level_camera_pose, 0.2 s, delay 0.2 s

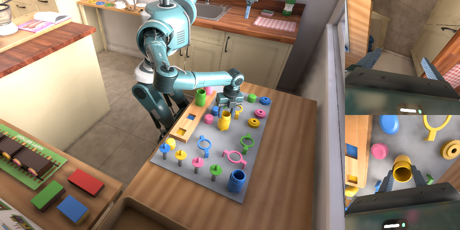R 257 692 755, 0 100 0, 99 0 13, 47. L 484 450 1458, 0 100 0, 32 0 95, 110. Base. Camera 791, 0 68 74, 100 0 0
R564673439500600500599500513047 L621612615500600500532500595110 B500500500

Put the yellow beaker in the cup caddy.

R563667439500600500599500510041 L621613615
